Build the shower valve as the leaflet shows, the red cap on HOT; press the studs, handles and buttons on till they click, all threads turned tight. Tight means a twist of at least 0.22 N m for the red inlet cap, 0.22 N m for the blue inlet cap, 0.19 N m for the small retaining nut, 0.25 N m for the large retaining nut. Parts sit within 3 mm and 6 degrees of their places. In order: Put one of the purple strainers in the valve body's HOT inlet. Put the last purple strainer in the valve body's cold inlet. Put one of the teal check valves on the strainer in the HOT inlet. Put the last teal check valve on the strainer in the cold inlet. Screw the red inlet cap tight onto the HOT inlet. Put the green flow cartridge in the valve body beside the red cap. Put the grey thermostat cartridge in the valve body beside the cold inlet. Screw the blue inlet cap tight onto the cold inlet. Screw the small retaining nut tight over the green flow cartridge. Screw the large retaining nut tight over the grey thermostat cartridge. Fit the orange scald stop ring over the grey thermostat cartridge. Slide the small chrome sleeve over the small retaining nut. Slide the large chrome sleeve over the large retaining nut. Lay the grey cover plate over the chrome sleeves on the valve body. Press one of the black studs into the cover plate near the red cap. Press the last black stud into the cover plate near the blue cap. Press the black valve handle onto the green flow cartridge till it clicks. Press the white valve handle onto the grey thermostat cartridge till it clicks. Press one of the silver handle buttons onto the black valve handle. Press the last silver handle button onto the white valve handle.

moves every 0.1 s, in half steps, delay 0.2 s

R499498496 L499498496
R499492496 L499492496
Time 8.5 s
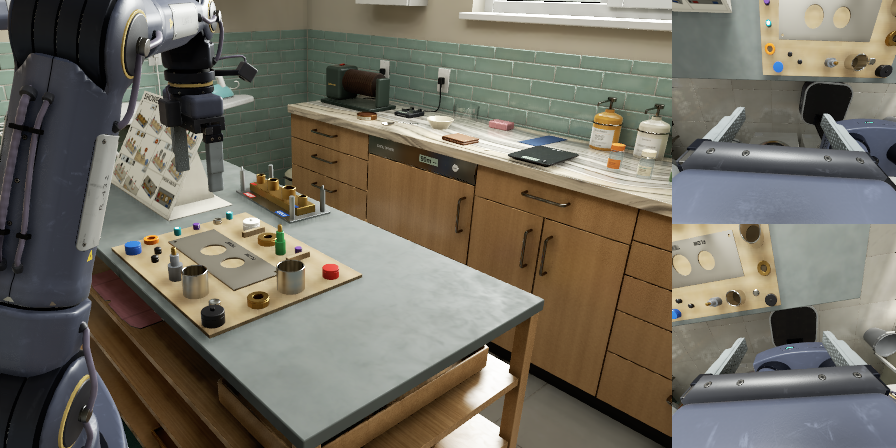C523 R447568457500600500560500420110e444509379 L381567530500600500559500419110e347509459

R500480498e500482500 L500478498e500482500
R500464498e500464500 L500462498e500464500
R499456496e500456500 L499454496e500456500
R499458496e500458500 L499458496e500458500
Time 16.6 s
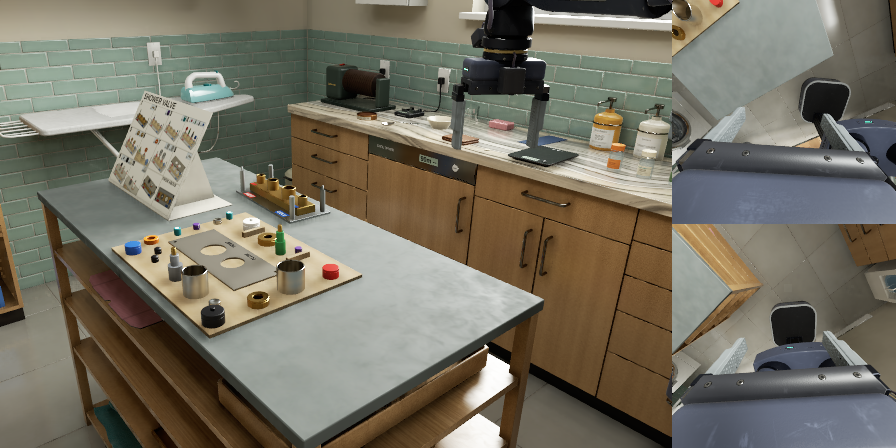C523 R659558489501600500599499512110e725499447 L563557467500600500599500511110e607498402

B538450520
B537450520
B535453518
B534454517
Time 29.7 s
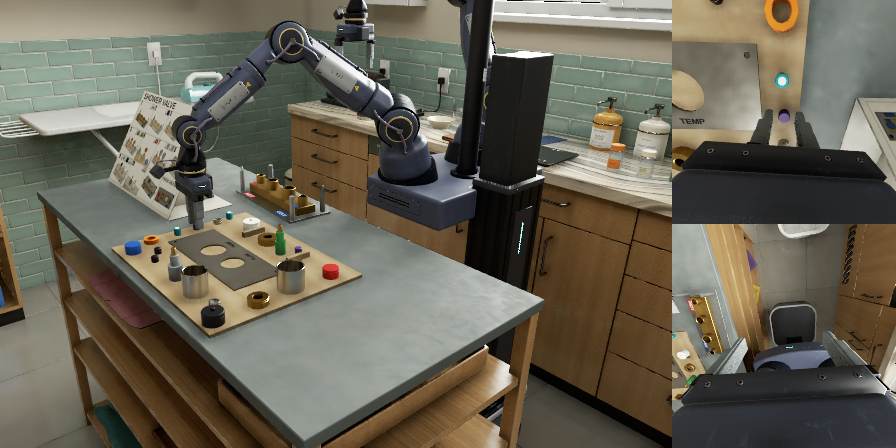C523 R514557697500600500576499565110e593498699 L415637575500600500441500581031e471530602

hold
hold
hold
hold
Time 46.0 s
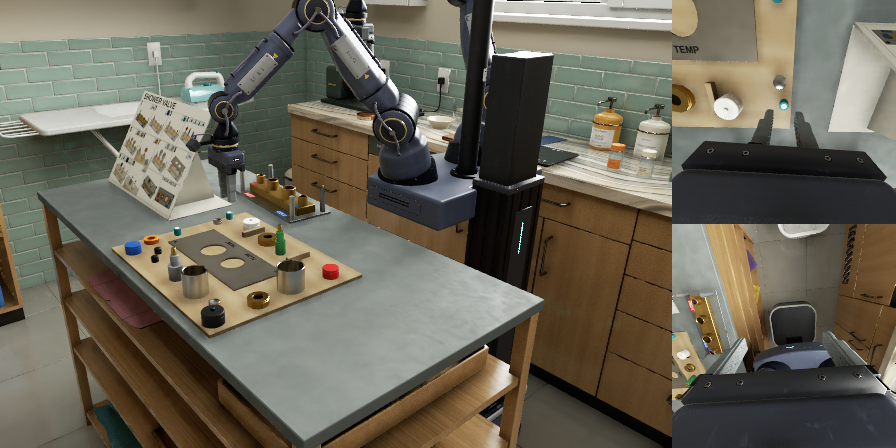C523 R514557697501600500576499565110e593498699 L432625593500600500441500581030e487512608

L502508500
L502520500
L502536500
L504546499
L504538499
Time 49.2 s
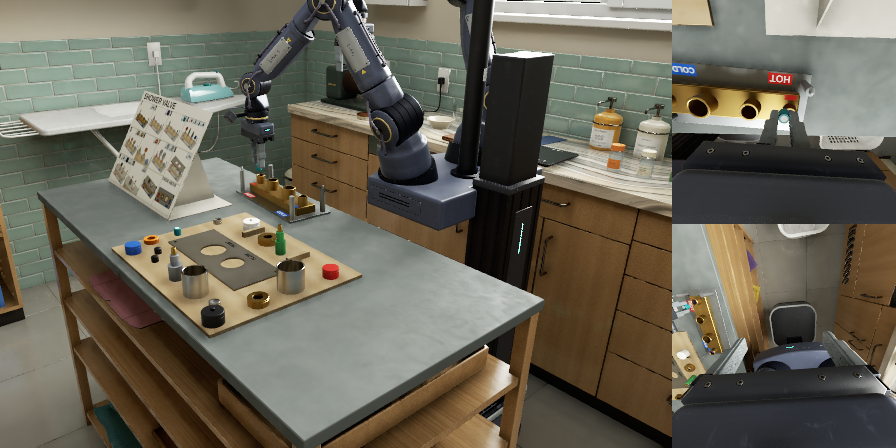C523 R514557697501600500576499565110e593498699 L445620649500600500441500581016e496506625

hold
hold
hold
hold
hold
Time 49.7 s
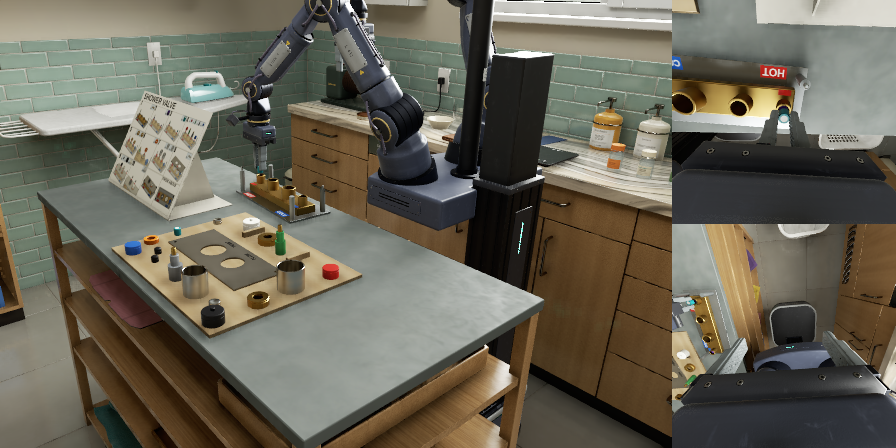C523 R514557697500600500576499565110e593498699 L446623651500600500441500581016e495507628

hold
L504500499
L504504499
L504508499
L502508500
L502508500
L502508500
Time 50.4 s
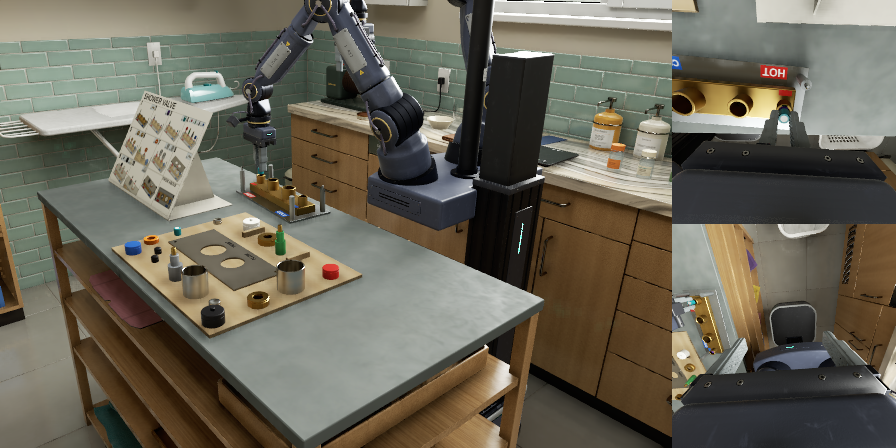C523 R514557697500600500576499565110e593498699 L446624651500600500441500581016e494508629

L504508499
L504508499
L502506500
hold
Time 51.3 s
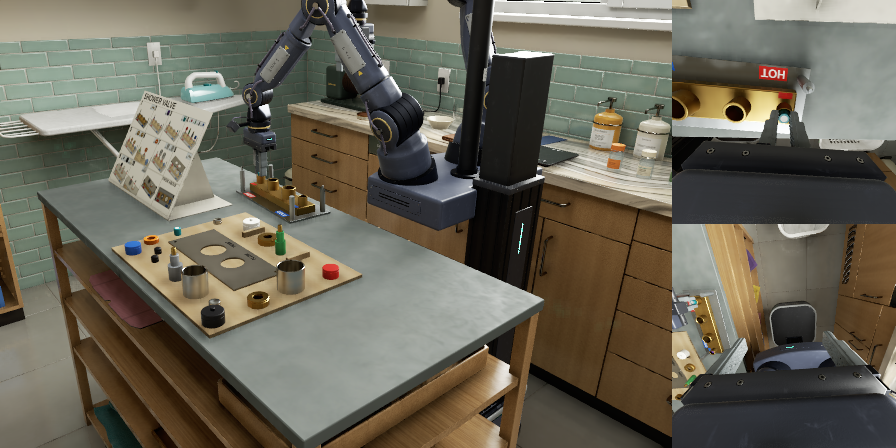C523 R514557697500600500576499565110e593498699 L446627651500600500441500581016e493509630

hold
hold
L502494502
L502482502
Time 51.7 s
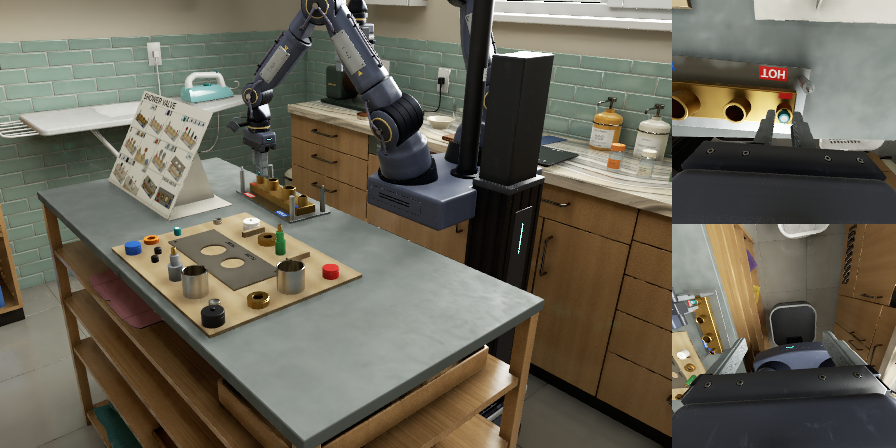C523 R514557697501600500576499565110e593498699 L446627651500600500441500581026e493509630

L503468493
L502456467
L501450437
L498464405
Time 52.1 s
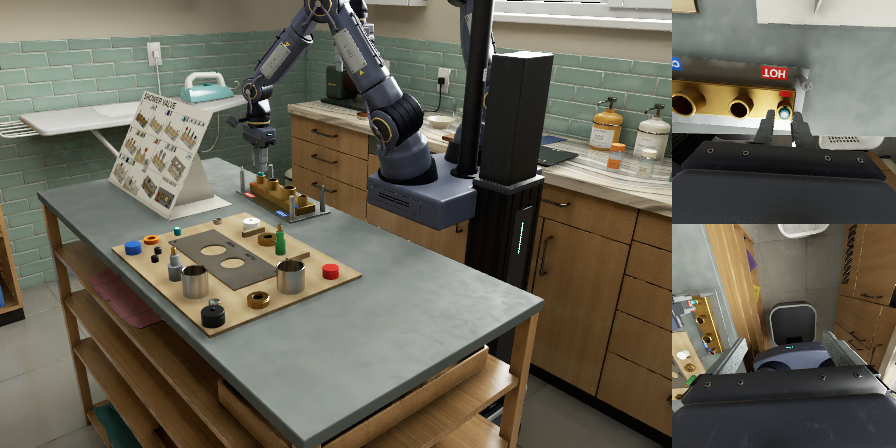C523 R514557697501600500576499565110e593498699 L446623650500600500441500581026e494507629

L497486387
L495498379
L495502379500500500503
L489504380
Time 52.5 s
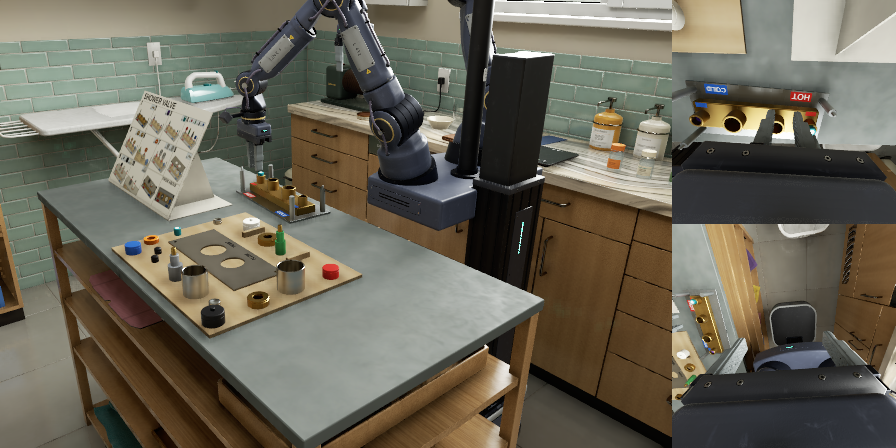C523 R514557697501600500576499565110e593498699 L444617629500600500441500581026e499504617

L477504382
L460504387
L445504394498500500504
L430504403
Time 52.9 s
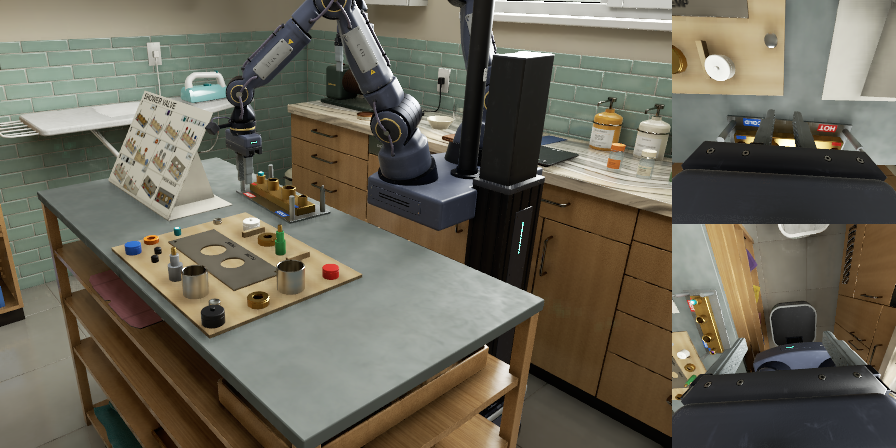C523 R514557697500600500576499565110e593498699 L440618603500600501441500581028e498505610

L419504411
L413504418
L411506420500500502500
L419510429
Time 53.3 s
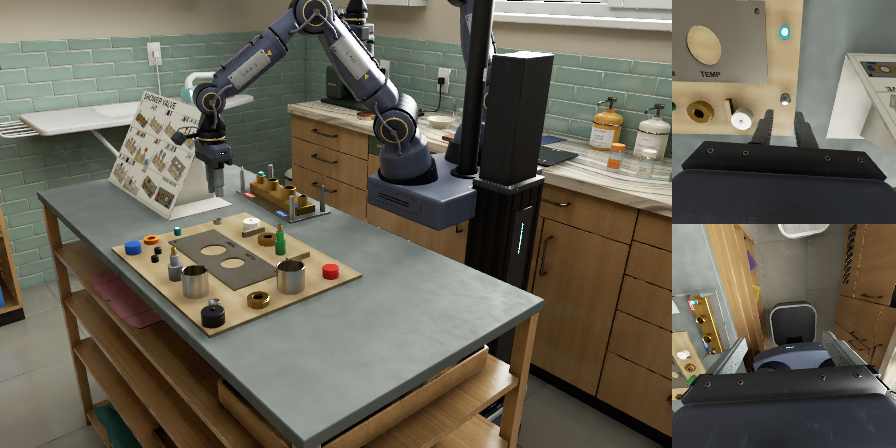C523 R514557697500600500576500565110e593498699 L424619582501600500441500581030e485514607

L430516439
L455522461
L481522483
L495512497
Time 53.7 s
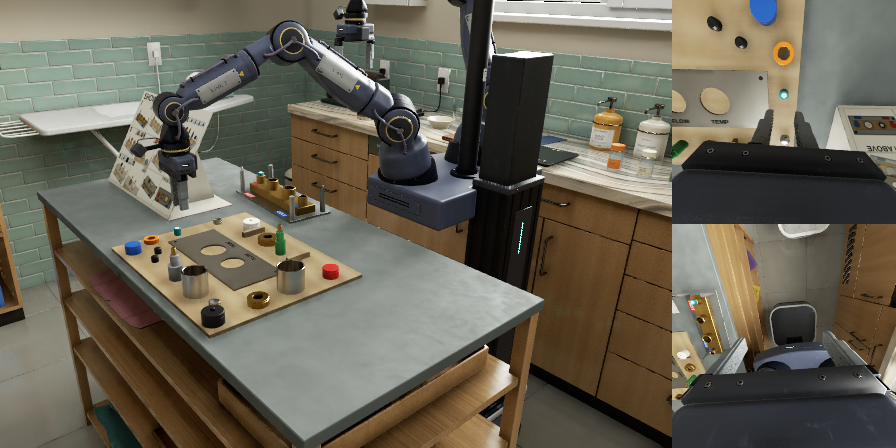C523 R514557697500600500576499565110e593498699 L407623567501600500441500581030e471530601

L502502500
hold
L502498500
hold
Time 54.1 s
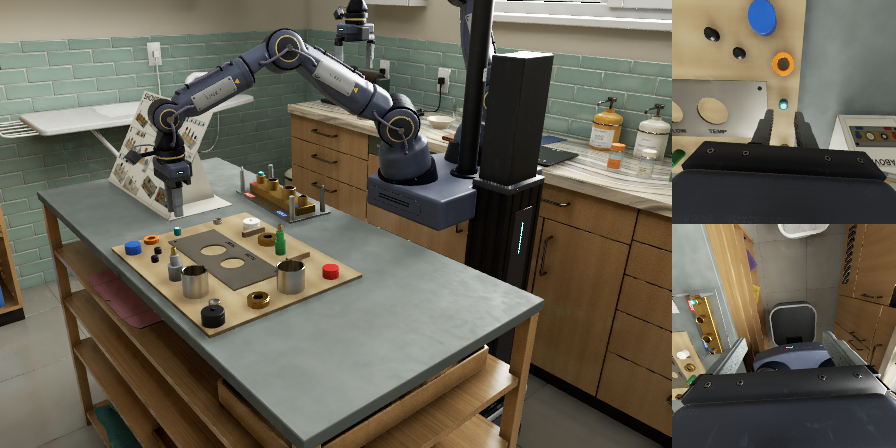C523 R514557697500600500576499565110e593498699 L405626566500600500441500581030e469535600

hold
hold
L504508499
L502518500
L502534500
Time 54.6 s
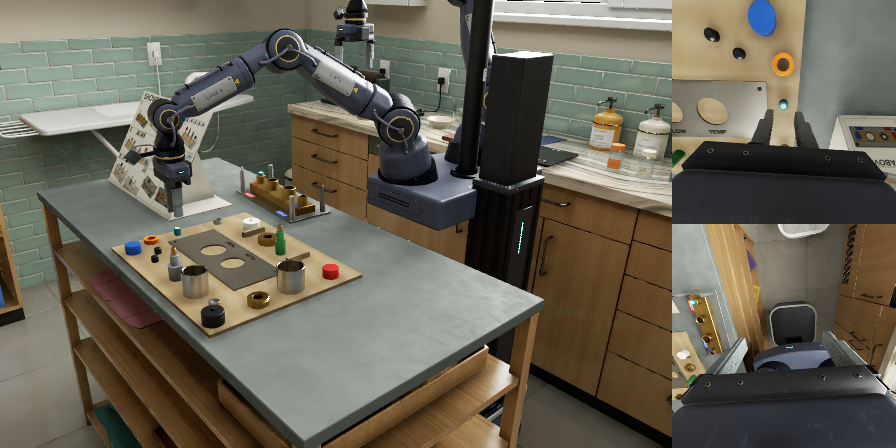C523 R514557697501600500576499565110e593498699 L405626566500600500441500581030e469535600

L502544500
L502538500
L502524500
hold
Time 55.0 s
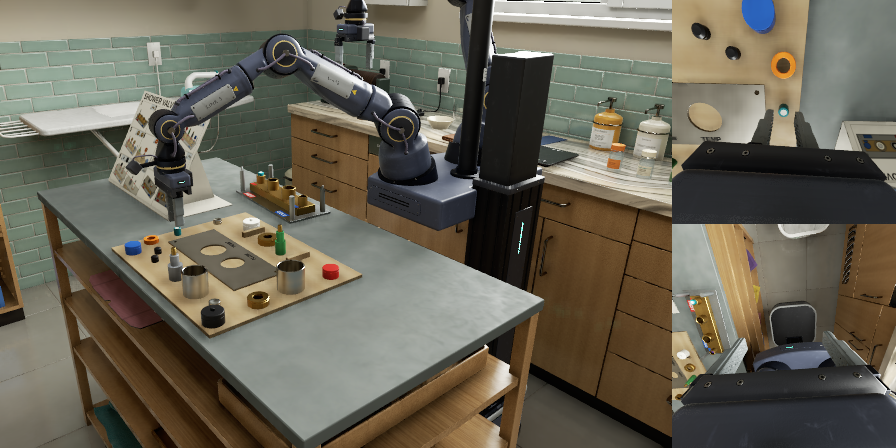C523 R514557697500600500576499565110e593498699 L405633566500600500441500581030e467538599

L504502499
hold
L504498499500500500480
hold
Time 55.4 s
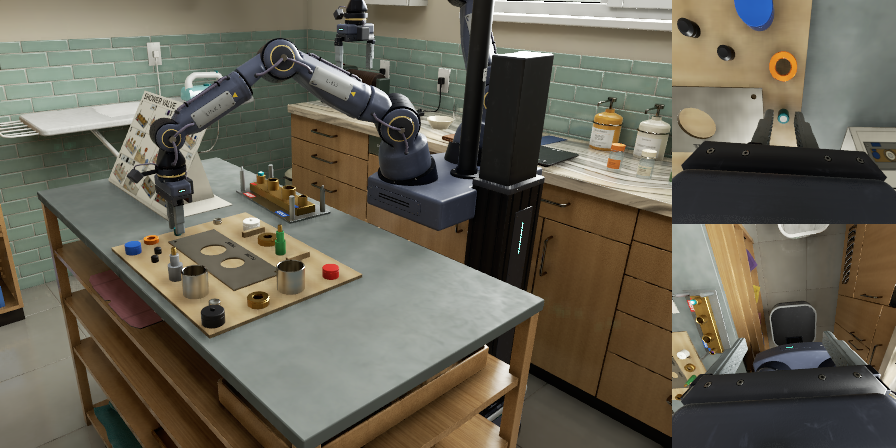C523 R514557697500600500576499565110e593498699 L405636566500600500441500581030e466540599

hold
hold
hold
hold
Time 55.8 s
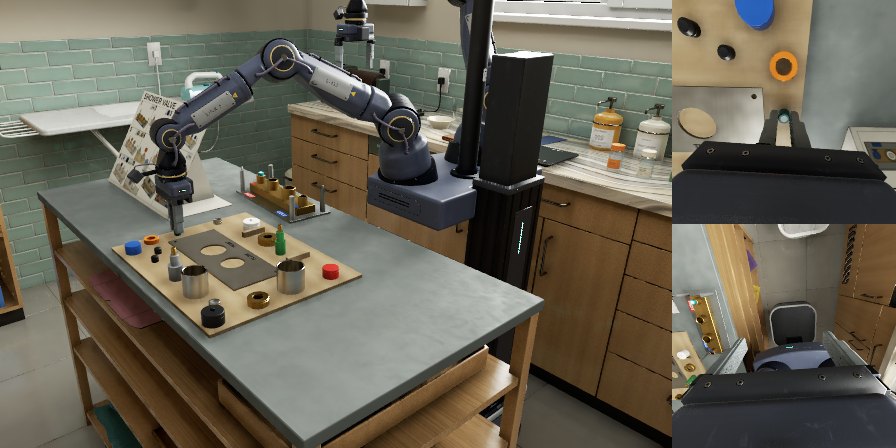C523 R514557697501600500576499565110e593498699 L405636566500600500441500581017e466540599

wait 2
L502484502
L509468505
L530458523
L557458547
L576464564
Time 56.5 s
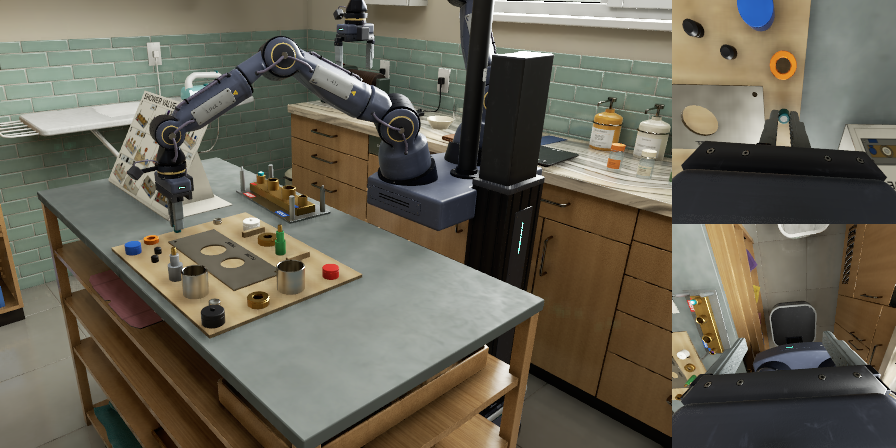C523 R514557697501600500576499565110e593498699 L406633567500600500441500581016e467538599

L587474570
L594480575
L594484575
L597484568
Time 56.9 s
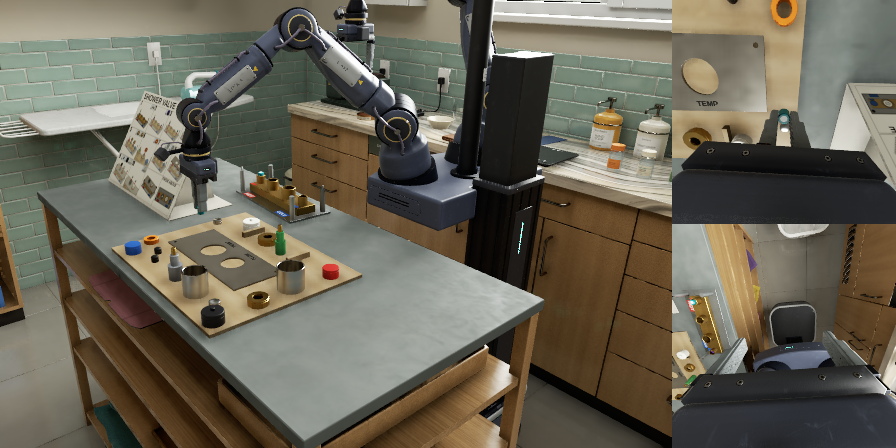C523 R515557697501600500576499565110e593498699 L420626579499600500441500581016e478521606

L600484564
L605482557
L610482546
L614484537
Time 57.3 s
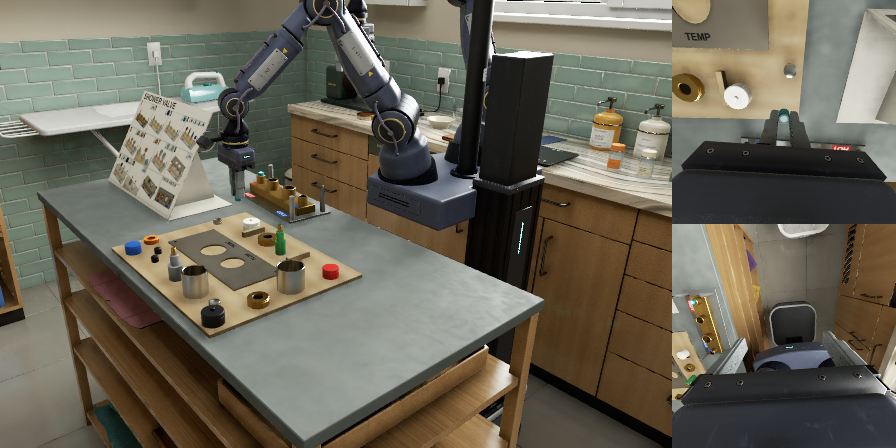C523 R514557697501600500576499565110e593498699 L441623594499600500441500581016e494507608

L615486531
L606494524
L595502520
L561512514
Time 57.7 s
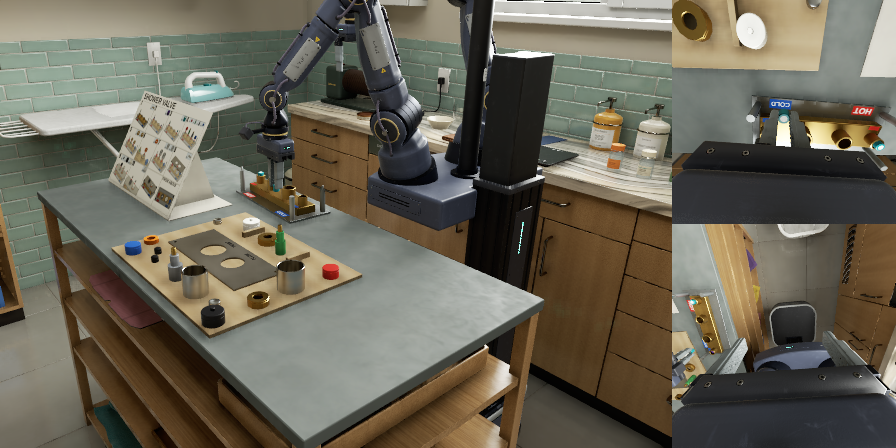C523 R515557697501600500576499565110e593498699 L465620603499600500441499581016e513499600

L529518505
L510514500
L504504499
hold
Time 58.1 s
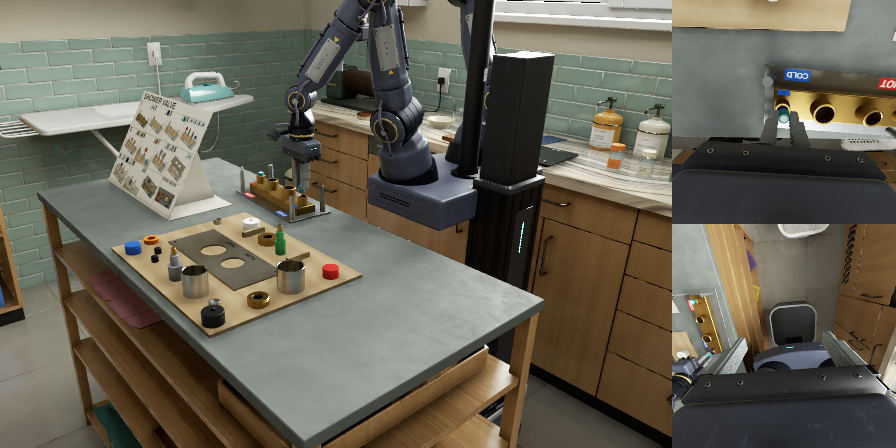C523 R515557697500600500576499565110e593499699 L478622606500600500441500581016e520498595

hold
hold
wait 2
L502500500
L502504500
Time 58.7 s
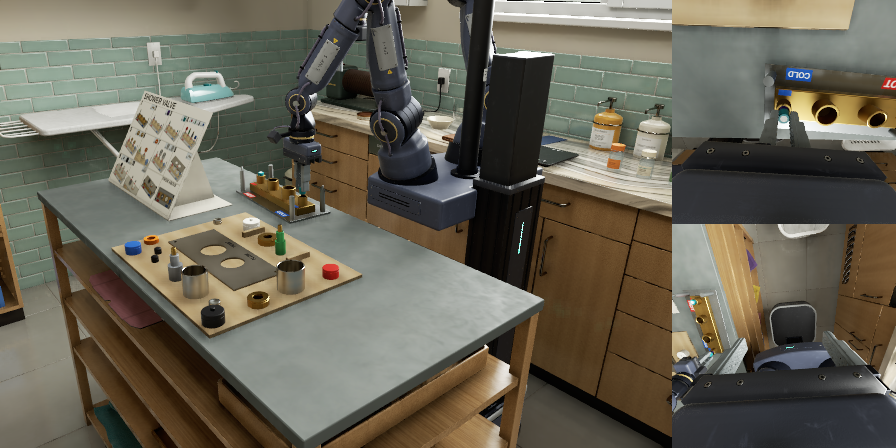C523 R514557697501600500576499565110e593499699 L479623606500600500441500581016e520498596

L502508500
L502510500
L502508500
L504508499
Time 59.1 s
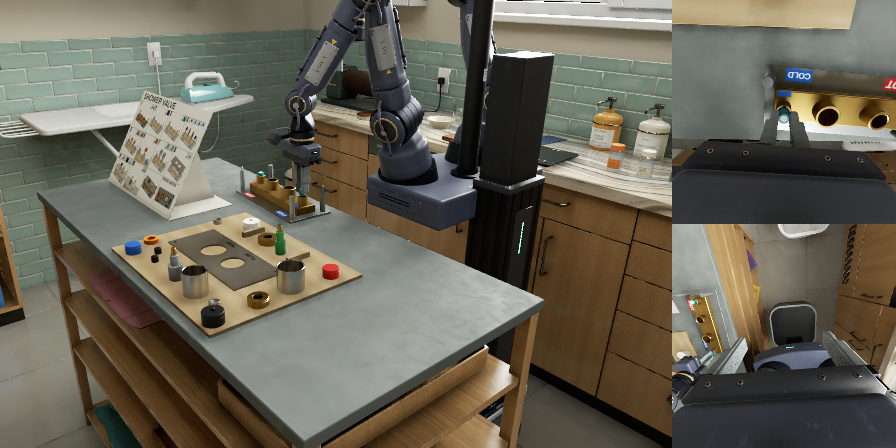C523 R514557697500600500576499565110e593499699 L479625606500600500441500581016e518498597

L502510500
L502510500
L502506500
hold
